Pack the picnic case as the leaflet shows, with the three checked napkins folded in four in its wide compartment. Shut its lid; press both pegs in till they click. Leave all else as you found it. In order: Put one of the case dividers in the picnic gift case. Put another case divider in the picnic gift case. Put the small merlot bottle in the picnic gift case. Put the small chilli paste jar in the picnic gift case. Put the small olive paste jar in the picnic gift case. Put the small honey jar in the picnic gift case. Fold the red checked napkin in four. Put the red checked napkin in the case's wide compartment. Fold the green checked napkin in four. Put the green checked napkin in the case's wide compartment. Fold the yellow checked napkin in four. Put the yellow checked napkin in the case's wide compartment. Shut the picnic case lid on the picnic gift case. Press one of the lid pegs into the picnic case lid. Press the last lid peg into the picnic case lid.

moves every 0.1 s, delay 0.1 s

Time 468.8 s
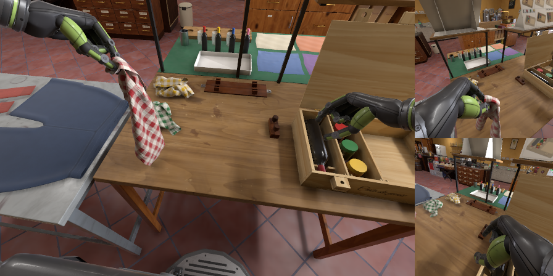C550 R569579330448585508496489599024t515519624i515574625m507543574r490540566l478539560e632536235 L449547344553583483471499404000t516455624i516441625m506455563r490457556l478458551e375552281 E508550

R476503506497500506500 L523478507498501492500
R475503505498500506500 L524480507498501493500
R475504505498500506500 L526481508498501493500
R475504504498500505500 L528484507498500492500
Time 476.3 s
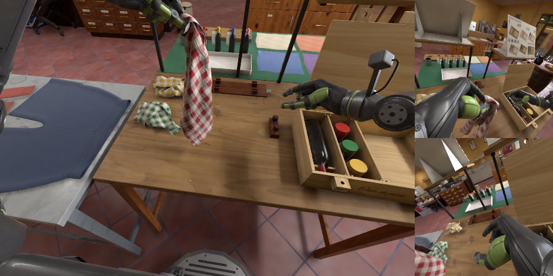C550 R555575352417549527534505594024t515519624i515574625m507543574r490540566l478539560e616513261 L486531352573564476469500405000t516455624i516441625m506455563r490457556l478458551e395551306 E508550

R535487479497509506500e519509458
R532489478497509508500e518514458
R528492479498508509500e517520460
R525495481499507508500
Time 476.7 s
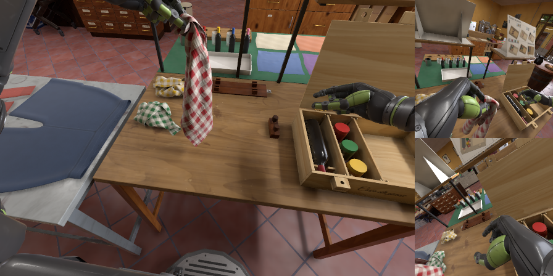C550 R570570344417541537545513588024t515519624i515574625m507543574r490540566l478539560e624516243 L486531352573564476469500405000t516455624i516441625m506455563r490457556l478458551e395551306 E508550

R522498483500506507500
R519501486501505507500e513538470
R516504490502504506500e512545475
R512507495503502505500e509545483
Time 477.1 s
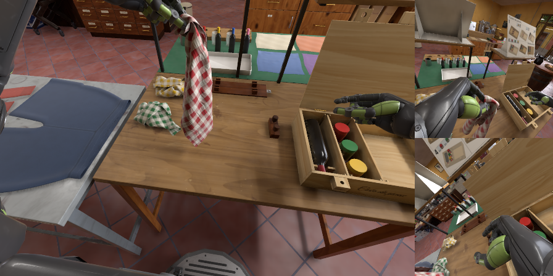C550 R580569338416531544551518584024t515519624i515574625m507543574r490540566l478539560e630529228 L486532352573564476469500405000t516455624i516441625m506455563r490457556l478458551e395551306 E508550

R506510499503501504500e506543491
R499512503503499503500e504543499
R491513506503497502500e502543506
R483512508502496501500e500541511
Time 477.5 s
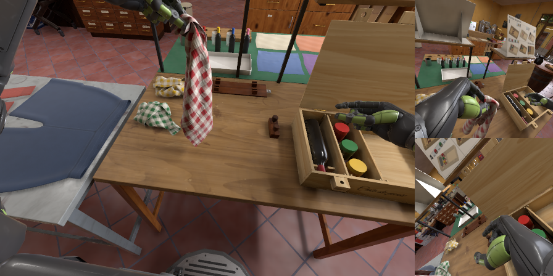C550 R581574339414524545550517585024t515519624i515574625m507543574r490540566l478539560e633548224 L486532352573564476469500405000t516455624i516441625m506455563r490457556l478458551e395551307 E508550

R476510510502495501500e498536517
R470508511503493500500e497531521
R466506512503492499500e495527526
R464504512503491498500e494522529
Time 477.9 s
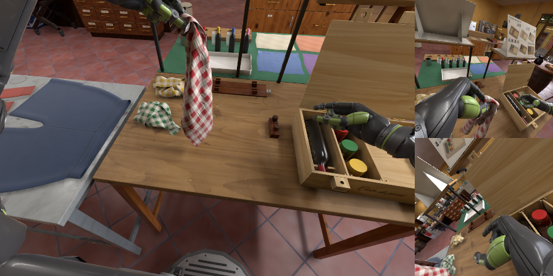C550 R570579343410522537541514590024t515519624i515574625m507543574r490540566l478539560e632564231 L486531352573564476469500405000t516455624i516441625m506455563r490457556l478458551e395551307 E508550

R462501511503491497500e493519530
R462500509503491496500e492515529
R464499508503492496500e491510530
R465497506503492495500e492507527
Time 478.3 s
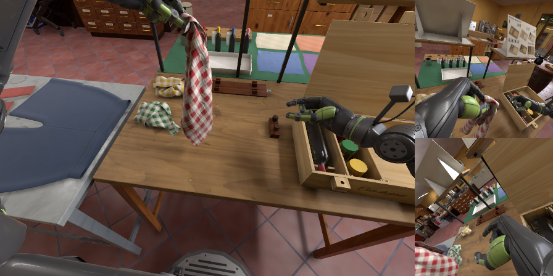C550 R553580347407525526529509595024t515519624i515574625m507543574r490540566l478539560e629573243 L486531352573564476469500405000t516455624i516441625m506455563r490457556l478458551e395551306 E508550

R468497504503493495500e492505525
R472497503503493495500e493502522
R477497502502494496500e493501519
R481497502502496497500e495499515
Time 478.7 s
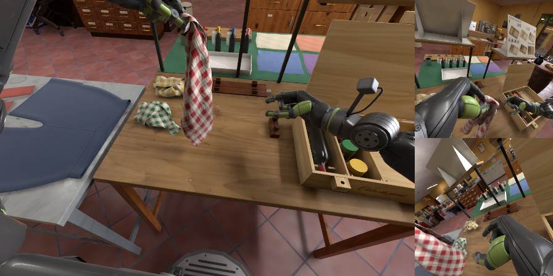C550 R540579349406531517518503598024t515519624i515574625m507543574r490540566l478539560e625575254 L486531352573564476469500405000t516455624i516441625m506455563r490457556l478458551e396551306 E508550

R486498501502497498500
R491498500501498498500
R496499499
hold
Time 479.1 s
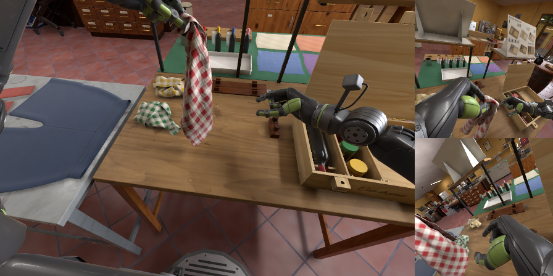C550 R535579350407534513514500599024t515519624i515574625m507543574r490540566l478539560e623575259 L486531352573564476469500405000t516455624i516441625m506455563r490457556l478458551e396551306 E508550

hold
R496499503500497500500t500506500i500491500
R492501508500495500500
R487502512500493500500t500506500i500496500
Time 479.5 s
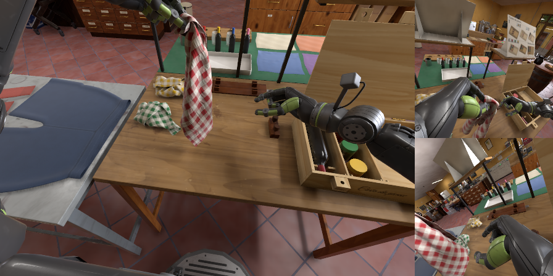C550 R533579351407534511512500599020t515522624i515570625m507543574r490540566l478539560e623575261 L486531352573564476469500405000t516455624i516441625m506455563r490457556l478458551e395551306 E508550

R484503514500492500500t500505500i500497500
R481503516500490500500t500502500
R479504516500489500500t501511497i502488497m500500498r500500498l500500498
R477504515501488500500t501505499i501496499m499500500r500500499l501500500
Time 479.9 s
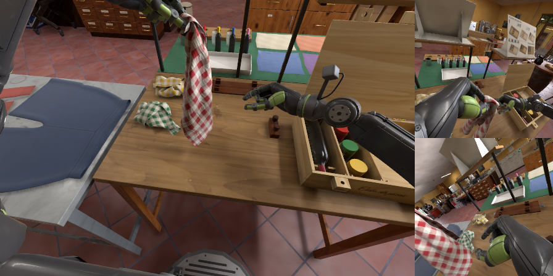C550 R526581357406534498498501600012t515527624i515565625m507543574r490540566l478539560e617578270 L486531352573564476469500405000t516455624i516441625m506455563r490457556l478458551e396551306 E508550

R475504513501488500500t501512497i502490497m500500498r500500498l501501498
R474504511500488500500t499498501i499502501m500500501r500500501l500500501
R473503508500489500500t500504499i500496499m500500498r500500499l500500499
R473503505t499492502i498508502m500500502r500500502l500500501
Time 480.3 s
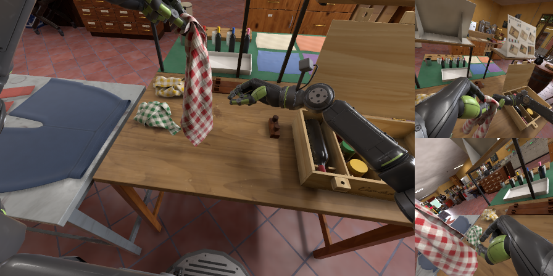C550 R515583362408534480479501598000t516535623i516558624m506543573r490540565l479539559e604583281 L486531352573564476469500405000t516455624i516441625m506455563r490457556l478458551e396551306 E508550

R474503504501498500500r500500501e484499513
R477503503
R480502501
R485501501
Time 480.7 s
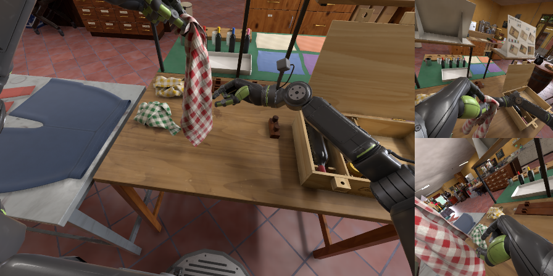C550 R504585364409534477475500597010t515529624i515564625m507543575r490540566l479539559e596584288 L486532352573564476469500405000t516455624i516441625m506455563r490457556l478458551e396551306 E508550

R490500501
hold
R499499499
hold
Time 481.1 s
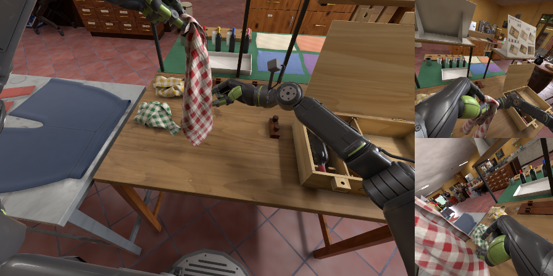C550 R500586364409534477476500597010t515529624i515564625m507543575r490540566l479539559e594584290 L486532352573564476469500405000t516455624i516441625m506455563r490457556l478458551e396551306 E508550

hold
hold
hold
R502499499
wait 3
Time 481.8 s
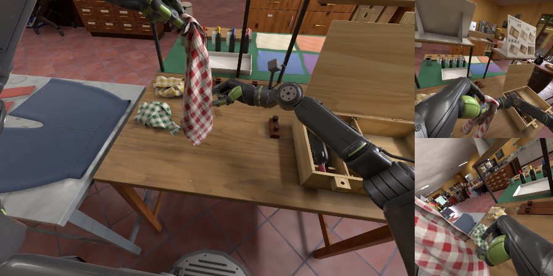C550 R500586364409534477476500597010t515529624i515564625m507543575r490540566l479539559e594584290 L486532352573564476469500405000t516455624i516441625m506455563r490457556l478458551e396551306 E508550

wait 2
R499499499
R497499499
R494498500
R493498501
R492499501
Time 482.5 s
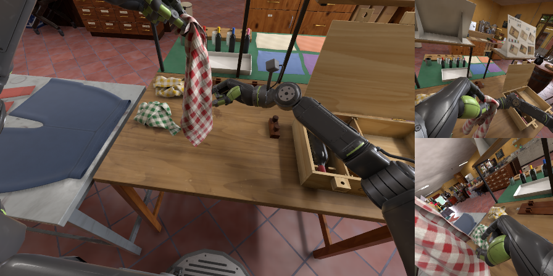C550 R499586365409534477476500597010t515529624i515564625m507543575r490540566l479539559e593584290 L486532352573564476469500405000t516455624i516441625m506455563r490457556l478458551e396551306 E508550

R491499500
R491499501
R491499501
R492499501
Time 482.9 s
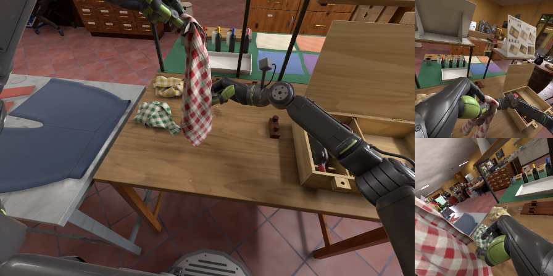C550 R495586366409534477476500597010t515529624i515564625m507543575r490540566l479539559e590584292 L486532352573564476469500405000t516455624i516441625m506455563r490457556l478458551e396551306 E508550

R493499500
R495499500
R497499500
hold
